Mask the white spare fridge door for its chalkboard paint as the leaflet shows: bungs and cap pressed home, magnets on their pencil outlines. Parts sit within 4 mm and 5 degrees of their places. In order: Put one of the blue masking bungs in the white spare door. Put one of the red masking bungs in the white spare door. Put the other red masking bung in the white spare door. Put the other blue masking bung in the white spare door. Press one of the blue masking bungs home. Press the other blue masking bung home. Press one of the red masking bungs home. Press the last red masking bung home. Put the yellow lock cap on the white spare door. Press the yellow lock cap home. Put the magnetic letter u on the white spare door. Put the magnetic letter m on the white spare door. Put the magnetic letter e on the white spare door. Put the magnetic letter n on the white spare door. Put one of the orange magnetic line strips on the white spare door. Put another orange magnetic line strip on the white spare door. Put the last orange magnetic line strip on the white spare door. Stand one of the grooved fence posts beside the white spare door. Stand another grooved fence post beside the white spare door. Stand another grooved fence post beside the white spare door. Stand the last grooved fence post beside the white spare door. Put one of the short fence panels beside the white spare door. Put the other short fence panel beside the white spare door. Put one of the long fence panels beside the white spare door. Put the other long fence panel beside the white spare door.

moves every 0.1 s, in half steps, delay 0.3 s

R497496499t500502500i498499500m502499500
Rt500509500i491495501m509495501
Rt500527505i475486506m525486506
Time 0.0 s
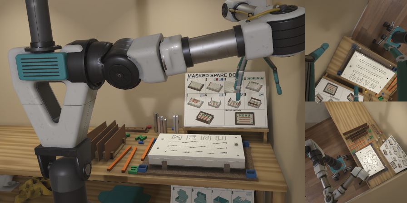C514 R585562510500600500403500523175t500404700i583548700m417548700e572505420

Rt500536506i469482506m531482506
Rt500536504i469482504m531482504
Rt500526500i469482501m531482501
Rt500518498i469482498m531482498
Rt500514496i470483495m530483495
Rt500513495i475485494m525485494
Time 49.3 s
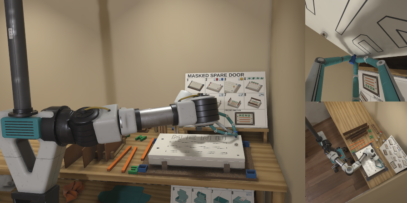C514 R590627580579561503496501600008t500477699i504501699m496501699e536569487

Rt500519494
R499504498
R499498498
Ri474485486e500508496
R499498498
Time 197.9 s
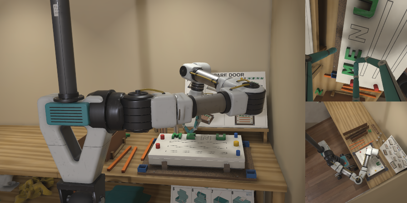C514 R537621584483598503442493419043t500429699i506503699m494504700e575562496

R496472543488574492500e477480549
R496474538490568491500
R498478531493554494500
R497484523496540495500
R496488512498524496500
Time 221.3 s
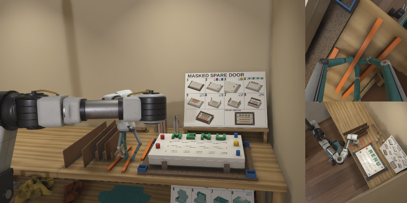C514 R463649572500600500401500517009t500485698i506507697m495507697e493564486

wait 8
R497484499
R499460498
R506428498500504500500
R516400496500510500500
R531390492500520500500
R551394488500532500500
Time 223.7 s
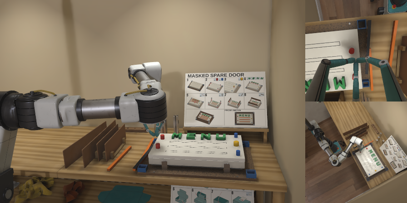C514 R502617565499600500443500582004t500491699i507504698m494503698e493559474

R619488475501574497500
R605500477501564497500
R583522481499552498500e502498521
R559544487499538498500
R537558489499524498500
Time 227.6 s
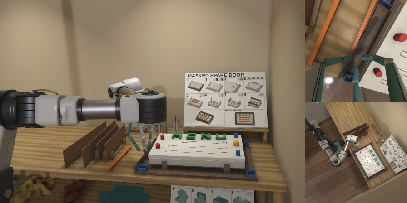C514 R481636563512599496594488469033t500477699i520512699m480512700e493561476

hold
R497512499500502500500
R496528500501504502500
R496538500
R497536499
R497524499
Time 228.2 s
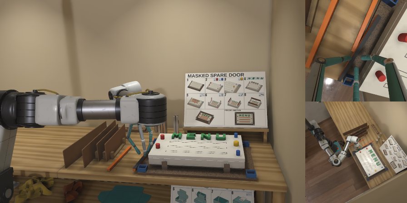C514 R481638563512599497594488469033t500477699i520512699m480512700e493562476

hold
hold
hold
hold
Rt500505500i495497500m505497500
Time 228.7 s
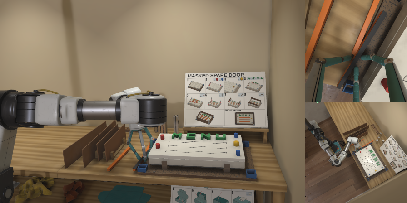C514 R481645563511599497594489467033t500477699i520512699m480512700e493563476

Rt500510500i490494500m510494500
Rt500511500i490494500m510494500
Rt500505499i493496498m507495498
Rt500513494i485490492m516490492
Rt500522490i475484486m525483486
Rt500524490i478484488
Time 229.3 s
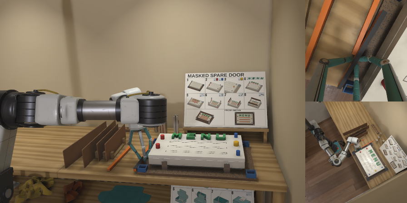C514 R481645563511599497594489467017t500484700i512508700m488508700e493563476

Rt500524491i479484489m521484489
hold
hold
Ri480483489m520483489
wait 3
R497492499
R497482499
R497470499
R497460497
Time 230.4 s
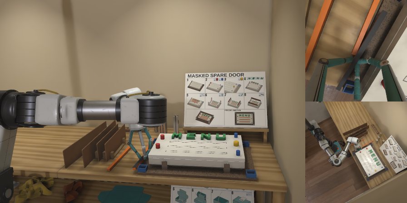C514 R481645563511599497594489467007t500486698i504506696m496506696e493563476

R497462497
R497474499
hold
hold
hold
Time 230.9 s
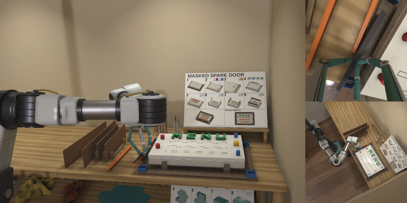C514 R481639563511599497594489467007t500486698i504506696m496506696e493562475

R499474498i480482489m519482489
R501448497500498500500
R511420495498490501500
R523408493496480502500
R541416490495468504500
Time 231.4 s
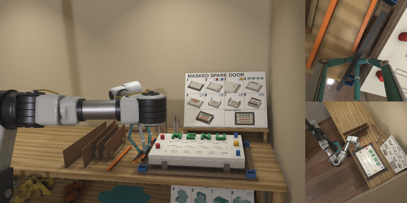C514 R481637563511599497594489467007t500485698i504506696m496506696e493562475

R559434487494454507500
R580460480494440507500
R595482479493428509500
R604498475493422509500
R607504476493418509500i481482489m519482489
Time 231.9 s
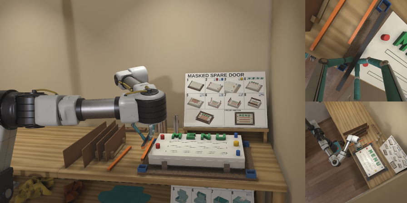C514 R491620561508600496599492494007t500485698i504506696m496506696e492559472

R609506475495418509500
R607508476496416510500
R609508475496416510500
R607508476498416512500
R606508474498418512500
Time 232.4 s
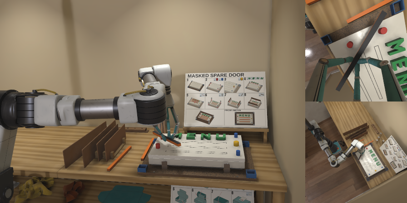C514 R515621556503600495586501552007t500485698i504506696m496506696e492558470

R602508474499422509500e505504535
R589506479501430508500i482481489m518481489e504502537
R571506484500442506500e504502537
R547512487502460504500e503504529
R525518492500476500500
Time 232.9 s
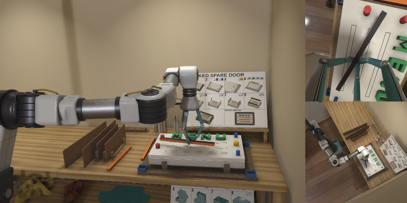C514 R538624551497600493542507591007t500485698i504506696m496506696e493559475

R511514495
R501506497
hold
hold
R497496497500500500500
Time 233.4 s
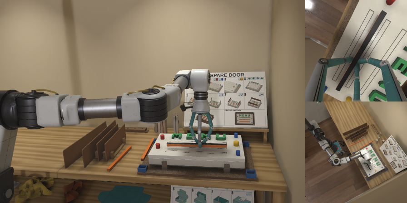C514 R545627549496600493524508597007t500485698i504506696m496506696e493560478

hold
R497498499
R497504499501500502500
R497510499
R497514497501498502500
R497512499
Rt500525490i483480489m517481490
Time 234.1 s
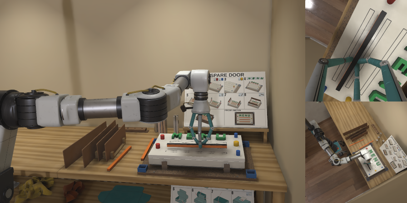C514 R545628549496600493524508597007t500485698i504506696m496506696e493560478

hold
R496498500
hold
hold
Rt500513496i491490496m508490496
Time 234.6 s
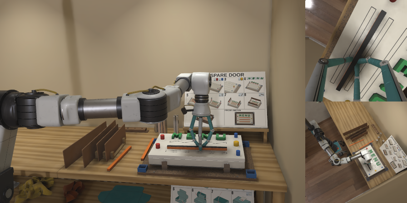C514 R545630549495600493523508597007t500485698i505506696m496506696e493560479

Rt500501500i500500501m500500501
Rt500499500i501500500m499500500
Rt500499500i501501500m499501500
Rt500499499i502501499m498501499
Rt500498500i502501500m497501500
Rt500493500i511505501m488505501
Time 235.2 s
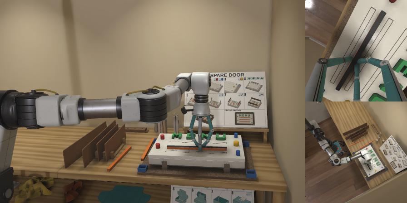C514 R545630549495600493523508597011t500482699i506506697m495506697e493560479

Rt500491501i515506503m484506503
Rt500492501i517506504m482507504
Rt500499501i514505503m484506504
Rt500503500i511504502m486505503
Ri508504502m488505503
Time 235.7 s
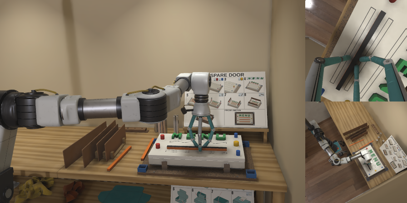C514 R545630549495600493523508597032t500473699i518511698m484510697e493560479

hold
Ri503502502m491504504
Ri502501501
Ri500501501m493504503
R498498496i499500501
R498482496i498500501m494504503
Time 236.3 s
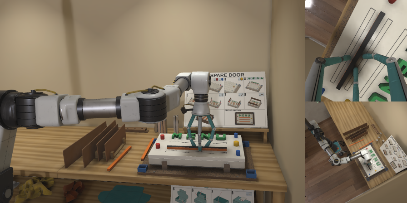C514 R544629549496600494523507597041t500476699i526514700m477512699e493560479

R495472504500500500500i497499500m495504503
R489470515506500498500i496499499m499501501
R480476525509500494500i496498498m506497498
R474484532510500494500m507496497
R477490529510498494500m506497498
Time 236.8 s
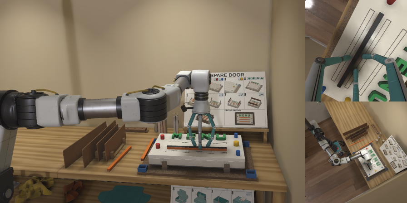C514 R544626550496600494523507597043t500476699i523513701m472516702e493560479

R483494518
hold
hold
R497496499
hold
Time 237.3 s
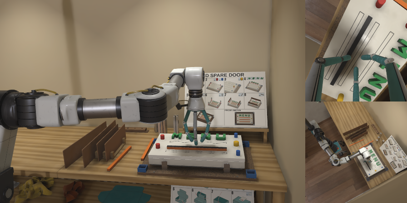C514 R541625556500600500522500598036t500476699i521512699m479512700e493559477

R497502499
R497510499499502498500
R499514498
hold
hold
hold
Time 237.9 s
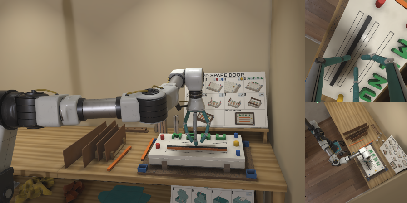C514 R541626556500600500523500597036t500476699i521512699m479512700e493560476

R498502501
R498502505t500500501
R499502507
R500502511
R500504511t500502500
R500506511
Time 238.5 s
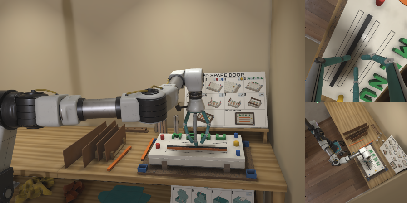C514 R541626556500600500523500597036t500475700i521512699m479512700e493560478

R499506509
R499504507
R499504507
R498504505t500499500
R498500505
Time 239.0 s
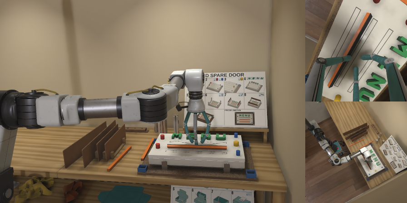C514 R542628559500600500523500597034t500477700i521512699m479512700e493560480

R499494507
R499486507t500499500
R499476507
R497472497
R495476487
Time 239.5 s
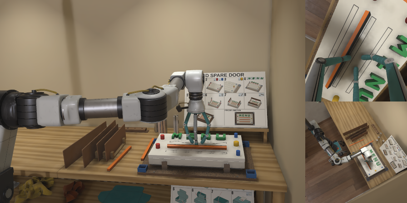C514 R542628561500600500523500597035t500477700i521512699m479512700e493561482

R494484481
hold
hold
hold
hold
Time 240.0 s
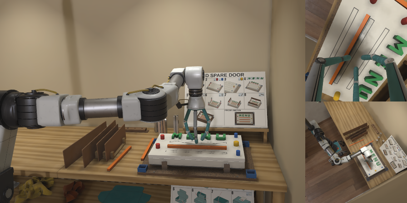C514 R542625560500600500523500597035t500476700i521512699m479512700e493560481

R496506495
R494514496
R494514496
R497506497
hold
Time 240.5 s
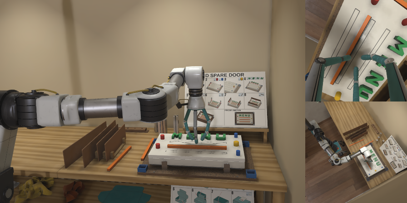C514 R542625559500600500523500597035t500476700i521512699m479512700e493560480

hold
R499500503
R499500507
R500502511
R500502511
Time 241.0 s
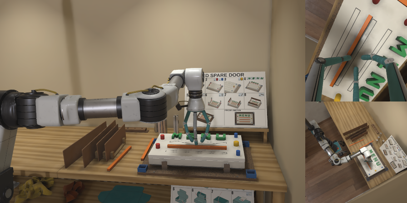C514 R542626559500600500523500597035t500476699i521512699m479512700e493560480

R500504511t500500501
R499506509
R499504509t500498501
R499504507t500497501
R499498507
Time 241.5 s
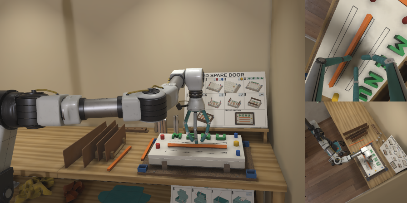C514 R542627561500600500523500597034t500478699i521512699m479512700e493560482

R499490507t500497500
R499480507
R499472503t500500499
R495474487t500501500
R491482471
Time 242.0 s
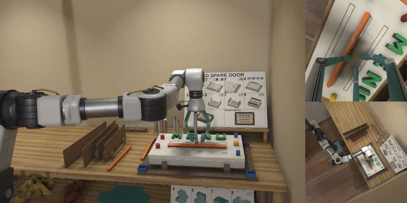C514 R543627563500600500523500597036t500475700i521512699m479512700e493561485

R486488460t500501500
R486490460
R489492474
hold
hold
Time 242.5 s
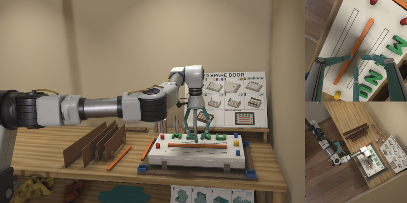C514 R542623559500600500523500597035t500476700i521512699m479512700e493560481

hold
R498510496
R498520496
R498528496
R497526499
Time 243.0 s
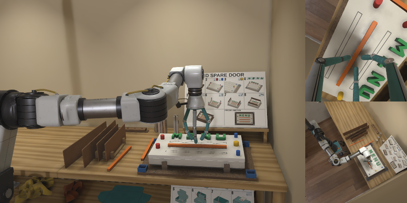C514 R541623557500600500523500597035t500476699i521512699m479512700e493560478

R498520501
R500510504
R499502507
R499498509
hold
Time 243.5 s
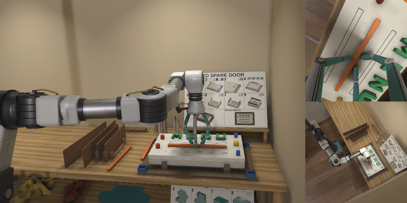C514 R542629557500600500523500597035t500476699i521512699m479512700e493560478

hold
R497488497
R495480493
R494466491
R495462493
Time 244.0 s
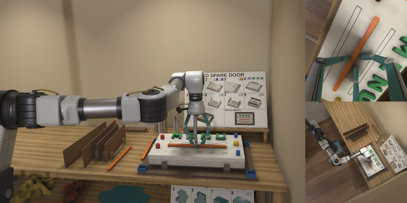C514 R542629558500600500523500597036t500475700i521512699m479512700e493561479

R496470495
R497484497
hold
hold
R496508495501500502500
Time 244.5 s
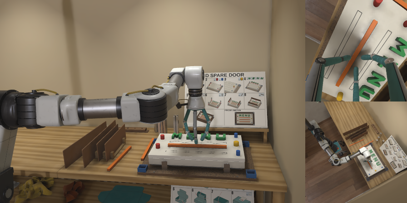C514 R542624557500600500523500597035t500476700i521512699m479512700e493560478

R494522491501498502500
R494530491
R495528493
R497518497
hold
hold
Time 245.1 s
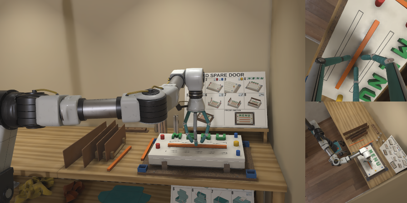C514 R541628556499600500522500598035t500476700i521512699m479512700e493560477

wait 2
Rt500506500i496498500m505497500
Rt500511500i491495500m510494500
Rt500512500i490494500m511494500
Rt500502499i498499499m503498499
Rt500509496i491494496m510494495
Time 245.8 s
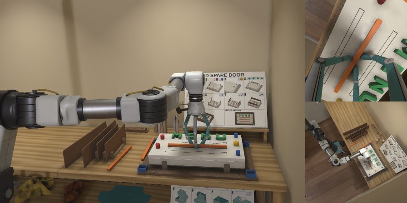C514 R541629556499600500522500598030t500479700i519511699m482511700e493560477

Rt500519492i480487490m521486489
Rt500525490i473483487m527482486
Rt500525489i480484489m519483489
Rt500528489i482483490m517481490
Rt500526490i483481490m517480490
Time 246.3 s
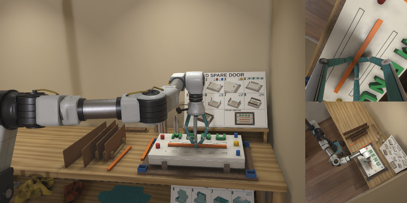C514 R541630556499600500522500598011t500485699i508507697m494507697e493560477

Rt500525491m517479490
hold
Rt500526490i484480490m515478490
hold
hold
